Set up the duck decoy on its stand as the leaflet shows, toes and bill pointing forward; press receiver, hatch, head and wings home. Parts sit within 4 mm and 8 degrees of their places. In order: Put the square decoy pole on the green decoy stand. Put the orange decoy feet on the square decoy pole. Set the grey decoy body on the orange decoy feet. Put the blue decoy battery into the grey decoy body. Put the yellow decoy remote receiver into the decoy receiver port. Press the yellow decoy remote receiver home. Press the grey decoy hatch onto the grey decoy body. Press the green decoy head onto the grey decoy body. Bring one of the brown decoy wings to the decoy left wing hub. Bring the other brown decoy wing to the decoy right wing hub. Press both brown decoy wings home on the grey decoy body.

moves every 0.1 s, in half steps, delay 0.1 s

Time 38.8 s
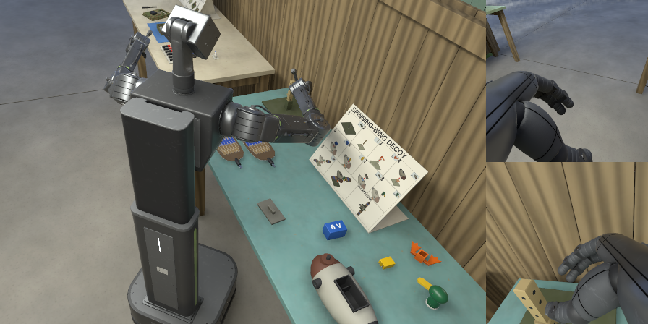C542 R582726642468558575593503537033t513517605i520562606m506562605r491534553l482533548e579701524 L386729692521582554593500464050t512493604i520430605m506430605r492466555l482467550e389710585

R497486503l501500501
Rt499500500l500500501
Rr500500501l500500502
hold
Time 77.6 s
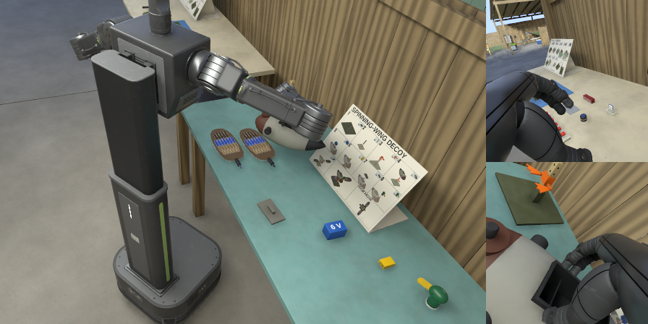C542 R559723575501600501551499586047t513510605i520569605m505569605r492535547l482535543e565657488 L423700696549579536522529407050t512493604i520430605m506430605r492466555l482467550e349681606

B525510555
B521508546
B516506536
R500496496502500501500 B511504526
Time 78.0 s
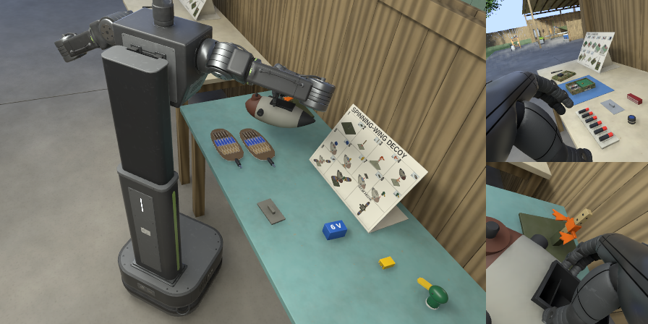C542 R550723604501600501537499593047t513510605i520569605m505569605r492535547l482535543e571657517 L397700702543579544536529412050t512493604i520430605m506430605r492466555l482467550e340681602

B507502514
hold
hold
hold
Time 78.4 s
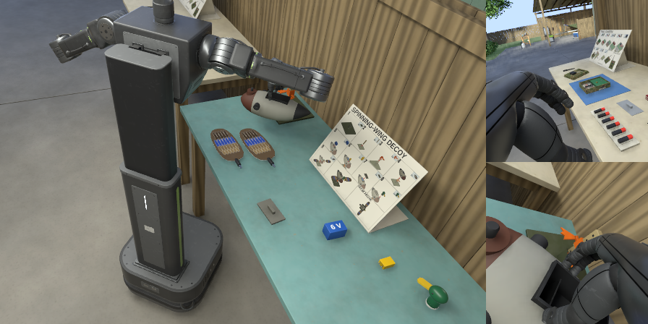C542 R548723610501600501533498594047t513510605i520569605m505569605r492535547l482535543e571657521 L392699703541579545540529413050t512493604i520430605m506430605r492466555l482467550e338681601

hold
hold
R502476505
R508452512500498500500
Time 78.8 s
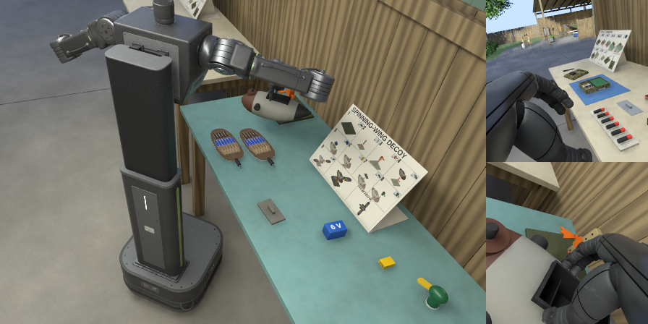C542 R548723610501600501534498594047t513510605i520569605m505569605r492535547l482535543e571657522 L392699703541579545540529413050t512493604i520430605m506430605r492466555l482467550e338681601

R515428522500494500500
R520412530500488500500
R527404542500482500500
R533400554501476498500
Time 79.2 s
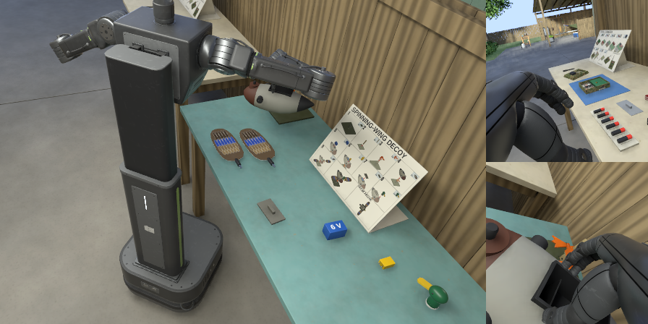C542 R551710615500600501529499596047t513510605i520569605m505569605r492535547l482535543e572653523 L392699703541579546540529413050t512493604i520430605m506430605r492466555l482467550e338681601

R542404564503472499500
R545410572502468501500
R551424579502464501500
R555438585501462498500
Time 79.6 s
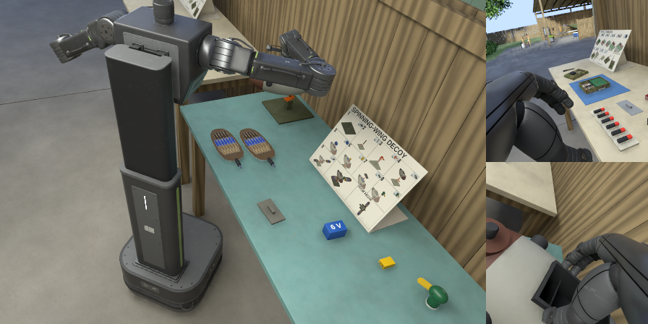C542 R559694627500600501511499599047t513510605i520569605m505569605r492535547l482535543e573653531 L392699703541579546540529413050t512493604i520430605m506430605r492466555l482467550e338681601

R558458588501460498500
R556476587503460499500
R550496581503460499500
R544514569502460496500
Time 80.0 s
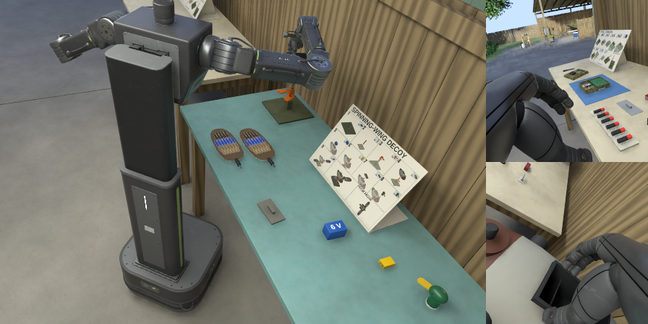C542 R570688644499600501486499599047t513510605i520569605m505569605r492535547l482535543e571656549 L392699703541579545540529413050t512493604i520430605m506430605r492466555l482467550e338681601

R534530552502464496500t502526494m499488498r500501499e476510581
R523538536502470496500e477510564
R515538522501480498500e481508544
R507536509501488498500
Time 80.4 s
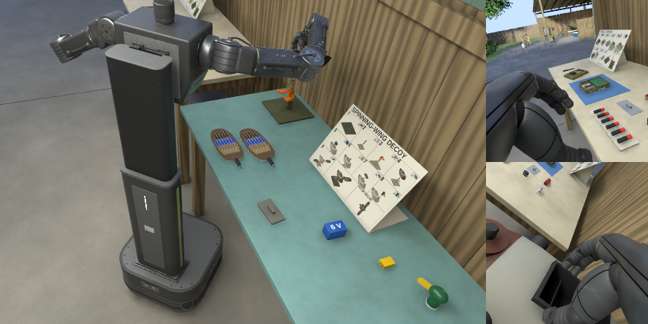C542 R576694654499600501465498594047t513510604i520569605m505569605r492536547l482535543e567658561 L392699703541579545540529413050t512493604i520430605m506430605r492466555l482467550e338681601

R504524502
R501512498501498498500
hold
hold
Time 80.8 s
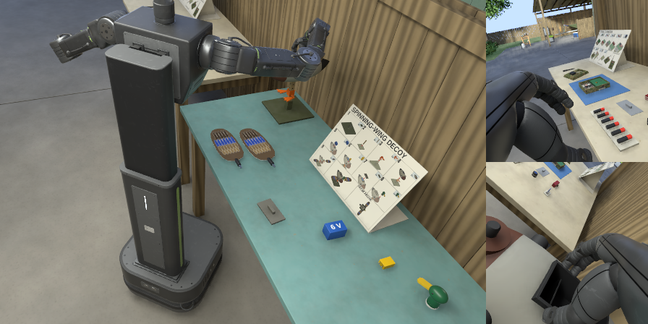C542 R577698655500600502461498592047t513510604i520569605m505570605r492536547l482535543e566660563 L392699703541579545540529413050t512493604i520430605m506430605r492466555l482467550e338681601

hold
hold
hold
R497494497
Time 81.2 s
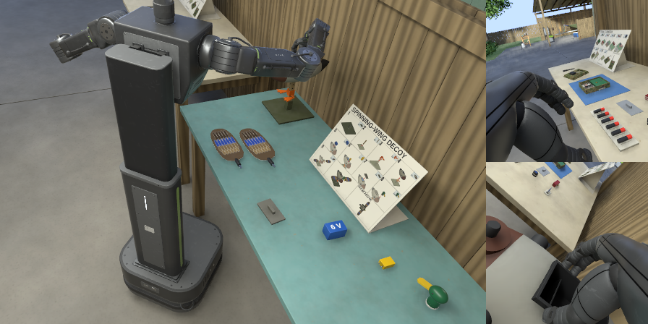C542 R577699655500600502461499592047t513510604i520569605m505570605r492536547l482535543e566660563 L392699703541579545540529413050t512493604i520430605m506430605r492466555l482467550e338681601

hold
hold
hold
R500496496
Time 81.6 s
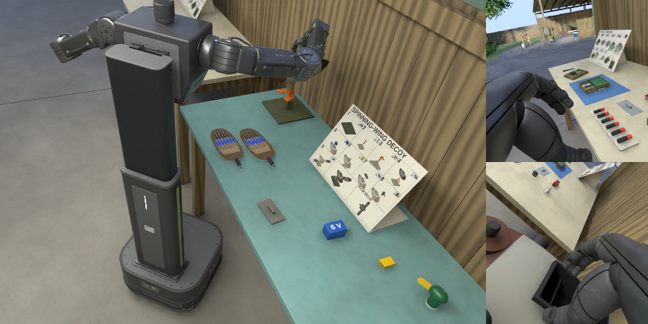C542 R577699655500600502461499592047t513510604i520569605m505570605r492536547l482535543e566660563 L392699703541579545540529413050t512493604i520430605m506430605r492466555l482467550e338681601

R502498494
R502502494
R502504494
R500506496
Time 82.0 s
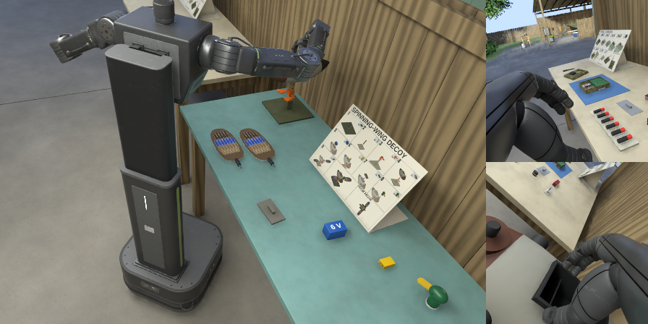C542 R577699654500600502461499592047t513510604i520569605m505570605r492536547l482535543e566660562 L392699703541579545540529413050t512493604i520430605m506430605r492466555l482467550e338681601

R497506497
R496508498
R497508497498498499500
R497508497
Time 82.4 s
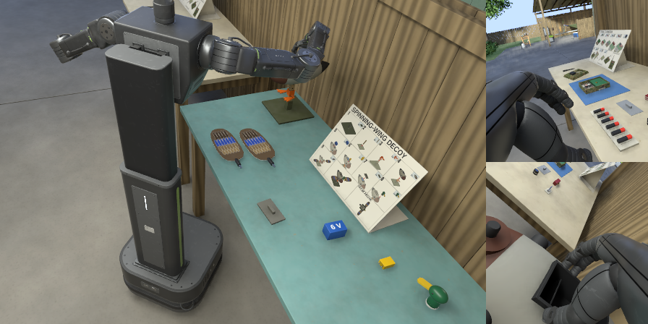C542 R577702654500600502461499592047t513510604i520569605m505570605r492536547l482535543e565661563 L392699703541579545540529413050t512493604i520430605m506430605r492466555l482467550e338681601

R497508497501500498500
R497508497
R497508497
R497506497
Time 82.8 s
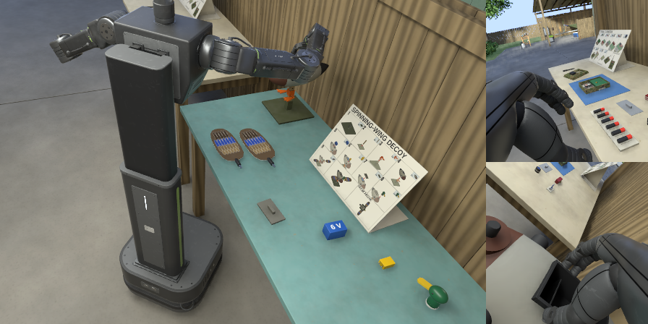C542 R577704654501600501461499592047t513510604i520569605m505570605r492536547l482535543e565662562 L392699703541579545540529413050t512493604i520430605m506430605r492466555l482467550e338681601

R497506497t501525495
R497508497501500498500
R497508497
R497508497
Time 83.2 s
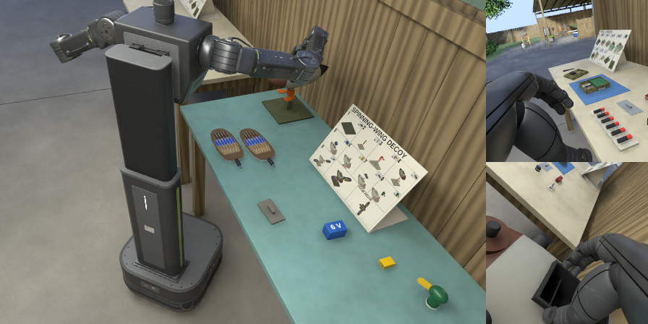C542 R577707654501600502461499592047t513510604i520569605m505569605r492536547l482535543e565663562 L392699703541579545540529413050t512493604i520430605m506430605r492466555l482467550e338681601

R497506497
R497506497501500498500
R497508497
R497508497
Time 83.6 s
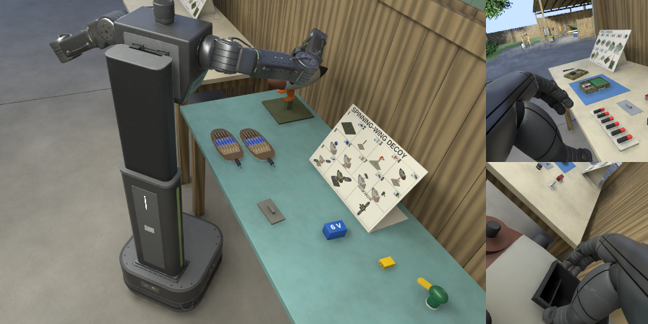C542 R577709654502600502461499592047t513510605i520569605m505569605r492536547l482535543e565664562 L392699703541579545540529413050t512493604i520430605m506430605r492466555l482467550e338681601

R497508497
R497508497
R497508497501500498500
R497508497
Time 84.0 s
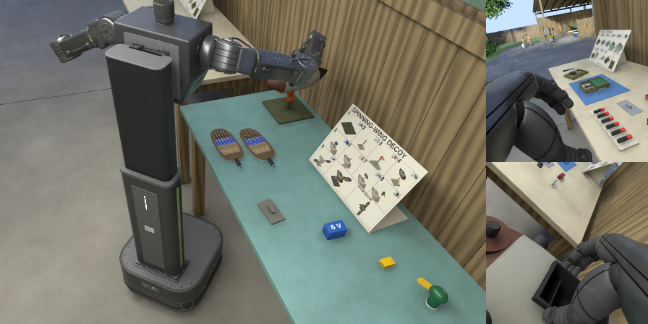C542 R577711654502600502461499592047t513510605i520569605m505569605r492536547l482535543e565665562 L392699703541579545540529413050t512493604i520430605m506430605r492466555l482467550e338681601

R497506497
R497504497
hold
hold
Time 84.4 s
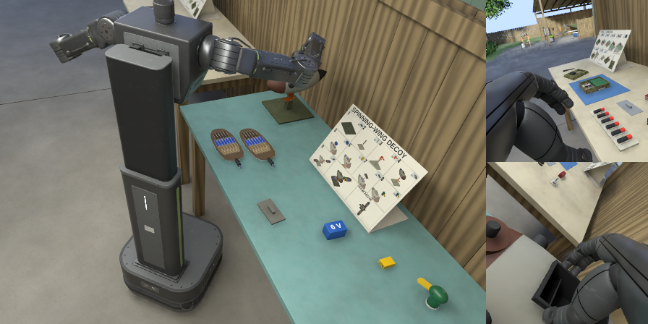C542 R576713654503600502461499592047t513510605i520569605m505569605r492536547l482535543e564666562 L392699703541579545540529413050t512493604i520430605m506430605r492466555l482467550e338681601

R499502497t500519497i500490500m500490499
Rt500507500i500497500m500497500
Rt500499500i500501500m500501500
R499502497t500499500i500501500m500501500
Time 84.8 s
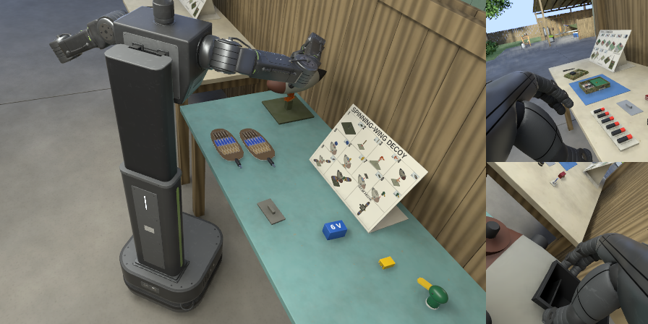C542 R576713654503600502461499592050t513508605i520571605m505571605r492536547l482535543e564666562 L392699703541579546540529413050t512493604i520430605m506430605r492466555l482467550e338681601

Rt500499500i500502500m500502500
R499498497t500498500i500503500m500502500
R499476497t500494500i500505500m500506500r500499501l500500501
R500448496t500490499i500508500m500509500l500498502
R495422491t500493500i500505500m500506500r500498505l500499504
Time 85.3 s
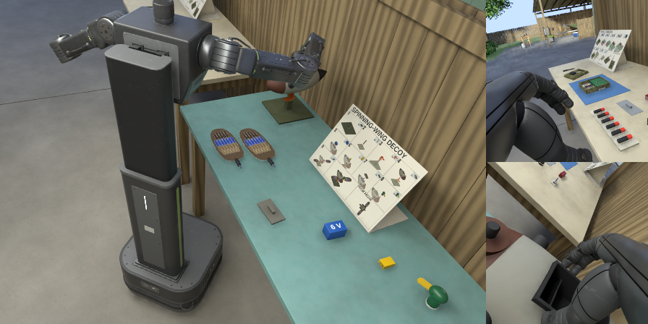C542 R576711654503600502461499592058t512504605i520575605m505575606r492536547l482535543e565665561 L392699703541579545540529413050t512493604i520430605m506430605r492466555l482467550e338681601

R487412479t500497500m500502500r500499504l500499503
R468438449t500501500e527472444
R449472421r500500502l500499504
R443502410
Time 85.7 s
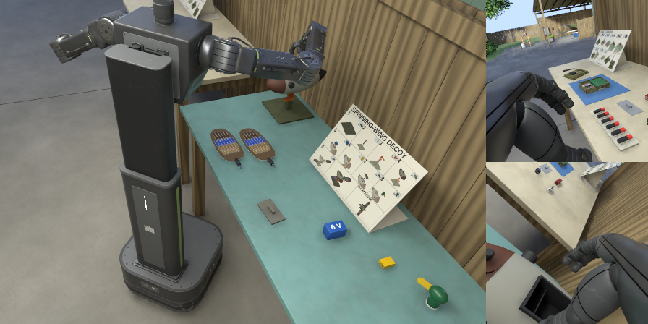C542 R573699649504600503461499592066t512500604i520578605m505579606r492534551l482533546e569660552 L392699703541579545540529413050t512493604i520430605m506430605r492466555l482467550e338681601

R447512416r500500502
R458514432r500500502
R468512449
R480506470r500500502
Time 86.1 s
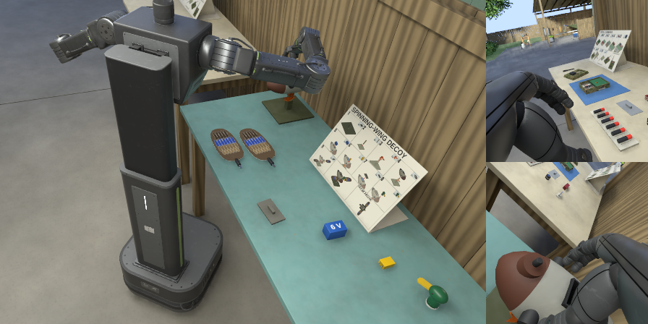C542 R564700635504600503461499592066t512501604i520578605m505579606r492534554l482532550e572658538 L392699702541579546540529413050t512493604i520430605m506430605r492466555l482467550e338681601

R489502486
hold
R499500497
hold
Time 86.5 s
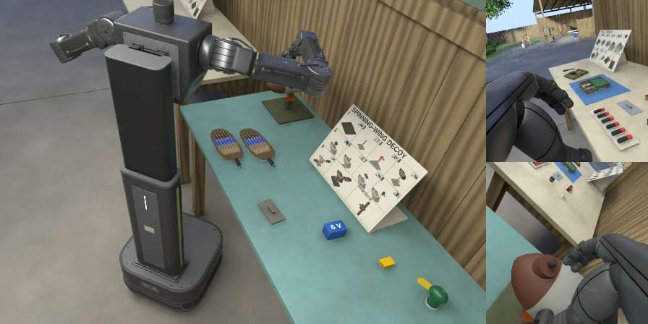C542 R562701632503600502461499592066t512501604i520578605m505579606r492534555l482532550e572658537 L392699703541579546540529413050t512493604i520430605m506430605r492466555l482467550e338681601

B500499499
B497495491
B491488477
B485480461
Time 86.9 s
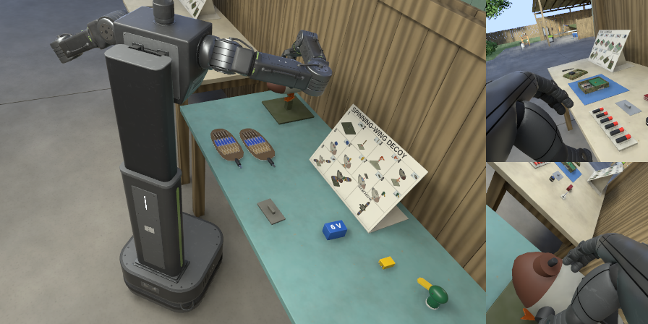C542 R565701629503600502463500593066t512501604i520578605m505579606r492534555l482532550e574658530 L396700703543579544538529412050t512493604i520430605m506430605r492466555l482467550e342681602

B480474448
B477469438
B475466433
B475466433
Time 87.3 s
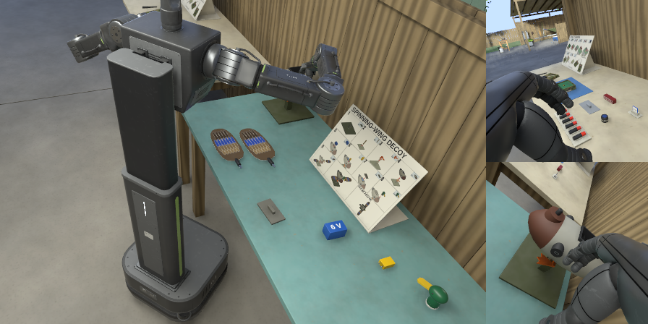C542 R587701593503600502479499598066t512501604i520578605m505579606r492534555l482532550e578658491 L432699694549579537523529407050t512493604i520430605m506430605r492466555l482467550e363681604

B476469438
B479473446
B484479458
B491487474
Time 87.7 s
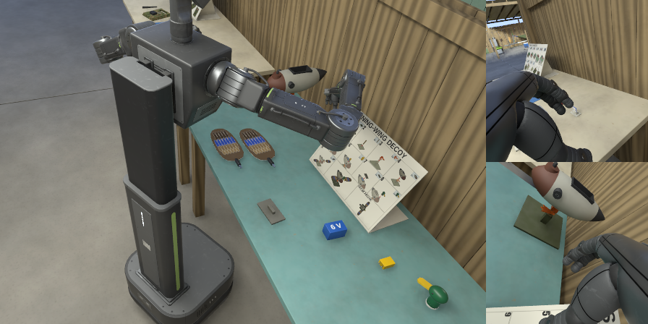C542 R602701551503600501496499600066t512501604i520578605m505579606r492534555l482532550e576658457 L469699678555579528506530405050t512493604i520430605m506430605r492466555l482467550e383681603

B497495490
hold
hold
hold
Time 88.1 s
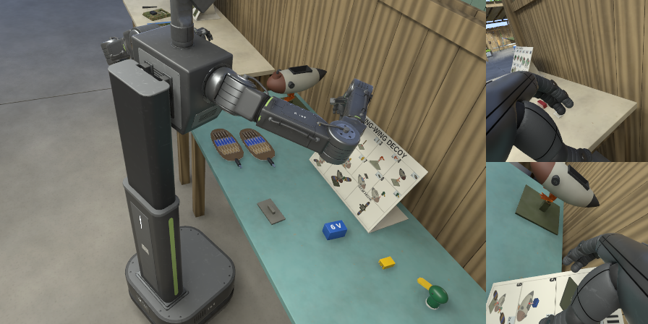C542 R604701546503600501499499600066t512501604i520578605m505579606r492534555l482532550e576658454 L474700677556579526503529404050t512493604i520430605m506430605r492466555l482467550e386681603

hold
hold
hold
hold
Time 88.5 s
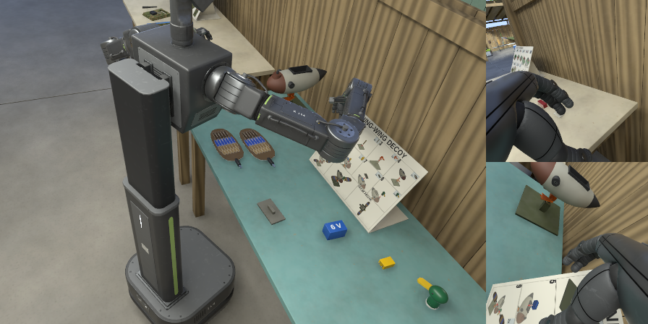C542 R604701545503600501499499600066t512501604i520578605m505579606r492534555l482532550e576658453 L474699676556579526503530405050t512493604i520430605m506430605r492466555l482467550e385681603

hold
hold
hold
hold
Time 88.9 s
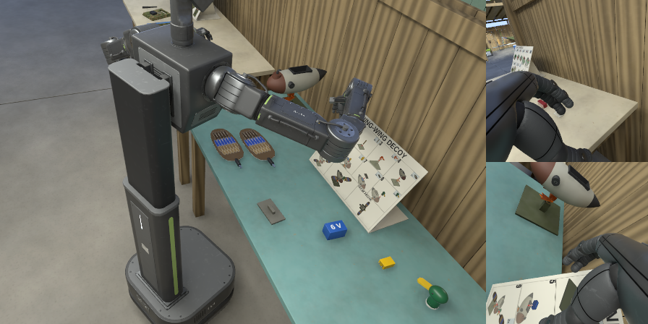C542 R604701545503600501499499600066t512501604i520578605m505579606r492534555l482532550e576658453 L474699676556579526503529404050t512493604i520430605m506430605r492466555l482467550e385681603

R503508477t500497500i500503500m501503500
R510520456500498500500t500495500i500504500m501504500
R523530432500496500500t500496500
R534536417500494500500
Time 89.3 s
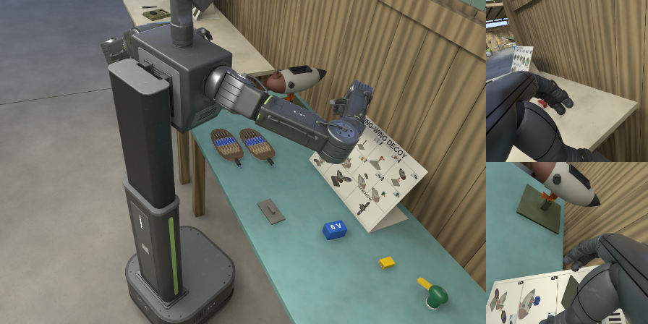C542 R605703541503600501499499600072t512497604i520582605m506582606r492534555l482532550e574657449 L474699676556579526503529404050t512493604i520430605m506430605r492466555l482467550e385681603

R549538403499492502500
R557540398499490502500
R561540396499490502500
R558542392500490500500
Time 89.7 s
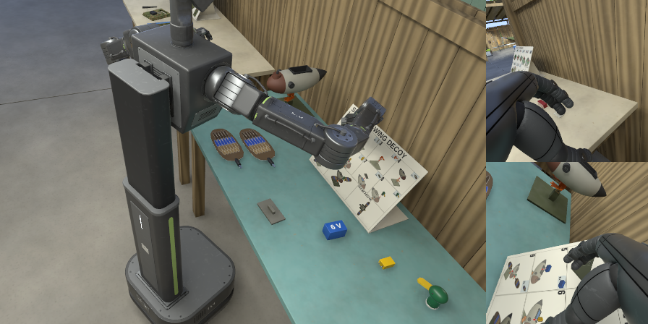C542 R614710524502600501493499600074t512496604i520582605m506582606r492534555l482532550e571656443 L474699676556579526503529404050t512493604i520430605m506430605r492466555l482467550e385681603

R552542390498490499500
R542542388498490499500
R527544383497490501500
R512548383497490501500
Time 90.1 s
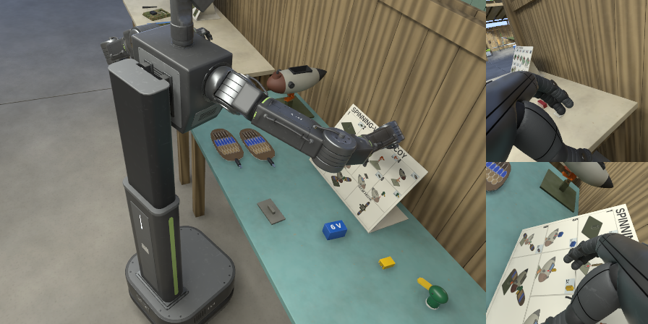C542 R624719504502600501487499599074t512496604i520582605m506583606r492534555l482532550e570656440 L474699676556579526503529404050t512493604i520430605m506430605r492466555l482467550e385681603

R489550384498490499500
R470552389498490499500
R450552393497488501500
R437552403499488502500
